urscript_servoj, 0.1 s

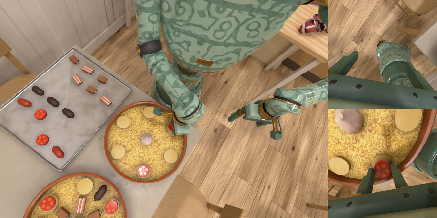R joints 12 -4 -31 101 125 142 54, 351 -56 839, 0 0 -100, -98 -22 0, 38. L joints 32 52 -60 128 87 -114 103, 301 217 890, 0 -1 -100, 0 -100 1, 110. Torso joints 402. Base. Camera 554 -181 1518, -36 10 -93, -12 98 15
servoj([0.2015, -0.0765, -0.5425, 1.7666, 2.1800, 2.4732, 0.9375]) # right
rq_move(166) # right
servoj([0.5650, 0.9017, -1.0386, 2.2385, 1.5229, -1.9895, 1.7917]) # left
rq_move(0) # left
set_torso([0.402])
set_base([0.000, 0.000, 0.0000])

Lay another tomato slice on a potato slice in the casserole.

servoj([0.1809, -0.0875, -0.5251, 1.7332, 2.2229, 2.3781, 0.9839]) # right
rq_move(169) # right
servoj([0.5674, 0.9019, -1.0388, 2.2401, 1.5262, -1.9922, 1.7945]) # left
set_base([0.000, 0.000, 0.0004])
